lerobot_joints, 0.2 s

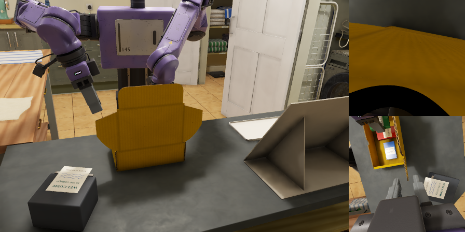R joints 108 28 69 59 -24 -98 -42, 635 -166 223, -2 31 -95, 99 12 2, 30. L joints 126 -8 27 78 -5 -61 60, 544 29 99, -1 0 -100, 10 -99 0, 45. Torso joints 790. Base. Camera 1360 -107 521, -89 19 -42, 20 98 3
{"right_j1.pos": 108.2, "right_j2.pos": 28.4, "right_j3.pos": 69.4, "right_j4.pos": 58.8, "right_j5.pos": -23.9, "right_j6.pos": -97.5, "right_j7.pos": -41.6, "right_grip.pos": 32, "left_j1.pos": 126.2, "left_j2.pos": -8.5, "left_j3.pos": 27.5, "left_j4.pos": 77.9, "left_j5.pos": -5.3, "left_j6.pos": -61.0, "left_j7.pos": 59.6, "left_grip.pos": 48, "t1.pos": 790.4, "forward.pos": 0.0, "left.pos": 0.0, "turn_left.pos": 0.0}

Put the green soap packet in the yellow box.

{"right_j1.pos": 108.3, "right_j2.pos": 28.4, "right_j3.pos": 69.5, "right_j4.pos": 58.8, "right_j5.pos": -23.8, "right_j6.pos": -97.6, "right_j7.pos": -41.6, "right_grip.pos": 32, "left_j1.pos": 125.7, "left_j2.pos": -8.9, "left_j3.pos": 27.8, "left_j4.pos": 76.8, "left_j5.pos": -5.2, "left_j6.pos": -61.4, "left_j7.pos": 59.9, "left_grip.pos": 42, "t1.pos": 790.3, "forward.pos": -0.1, "left.pos": 0.0, "turn_left.pos": 0.0}
